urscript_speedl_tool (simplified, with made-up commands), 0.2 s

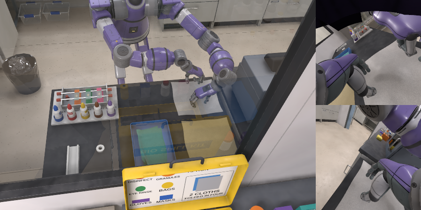R 257 1126 1134, 0 100 0, 99 0 14, 50, tips 15 15 124, 24 80 126, 6 79 125, -10 40 66. L 278 1128 981, 0 100 0, 99 0 13, 50, tips 15 -14 124, 21 -79 125, 4 -79 126, -13 -80 121. Base. Camera 1169, 4 76 64, 100 -5 0

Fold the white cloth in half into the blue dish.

right: speedl(in_tool([0.002, 0.016, 0.046, 0.00, 0.00, 0.00]), a=5)
right: rq_move(122)
right: set_thumb([0.000, 0.000, 0.000])
right: set_index([0.000, 0.000, 0.000])
right: set_middle([0.000, 0.000, 0.000])
right: set_ring([0.000, 0.000, 0.000])
left: speedl(in_tool([0.000, 0.019, 0.043, 0.02, 0.00, 0.00]), a=5)
left: rq_move(121)
left: set_thumb([0.000, 0.000, 0.000])
left: set_index([0.000, 0.000, 0.000])
left: set_middle([0.000, 0.000, 0.000])
left: set_ring([0.000, 0.000, 0.000])
set_base([0.000, 0.000, 0.00])
